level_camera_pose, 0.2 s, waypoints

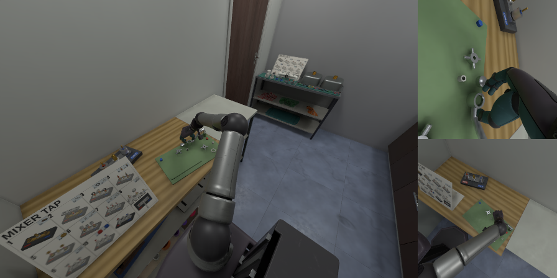R -140 698 736, 4 93 36, -98 11 -16, 36, tips 15 22 124, 23 73 125, 7 73 125, -10 40 66, -21 39 59. Base. Camera 756, 0 68 73, 100 0 0
R465674434504593536402511484036t500500500i500500500m500500500r500500500l500500500 B500500500

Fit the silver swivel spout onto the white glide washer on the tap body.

R465676434504593535402511483038t500498500i500501500m500500501r500500501l500500501
